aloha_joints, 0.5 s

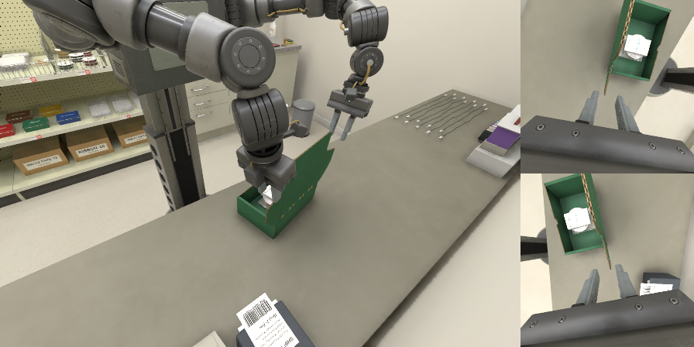R joints 108 9 -128 66 -52 37 -120, 648 -117 252, -2 22 -97, 100 10 0, 30. L joints 105 28 -113 80 -65 22 -120, 615 220 251, 2 -22 -97, -100 -10 0, 31. Torso joints 869. Camera 883 -397 630, -52 54 -66, 69 72 4
[1.824, 0.492, -1.964, 1.397, -1.140, 0.383, -2.088, 0.28, 1.883, 0.157, -2.229, 1.156, -0.899, 0.646, -2.103, 0.27, 0.869]

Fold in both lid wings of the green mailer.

[1.794, 0.485, -1.967, 1.386, -1.119, 0.364, -2.089, 0.28, 1.853, 0.145, -2.231, 1.141, -0.885, 0.628, -2.100, 0.27, 0.869]
